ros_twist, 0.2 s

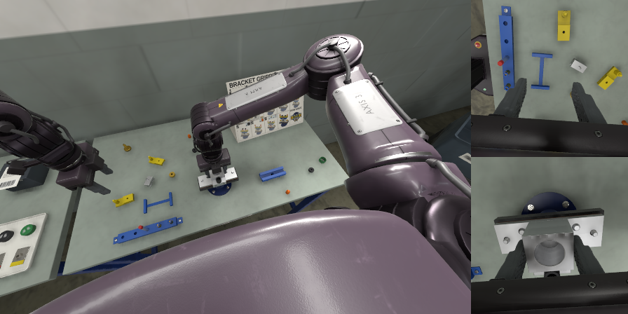R 422 -33 112, 0 0 -100, 0 -100 0, 56. L 431 301 232, 1 0 -100, 100 0 1, 59. Base. Camera 123 -19 678, 52 -16 -84, -30 -96 0

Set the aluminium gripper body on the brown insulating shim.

right_twist: {linear: {x: -0.001, y: -0.001, z: -0.005}, angular: {x: 0.01, y: -0.01, z: 0.04}}
right_gripper: {position: 0.071}
left_twist: {linear: {x: 0.000, y: 0.000, z: 0.000}, angular: {x: 0.00, y: 0.00, z: 0.00}}
left_gripper: {position: 0.059}
cmd_vel: {linear: {x: 0.000, y: 0.000}, angular: {z: 0.00}}
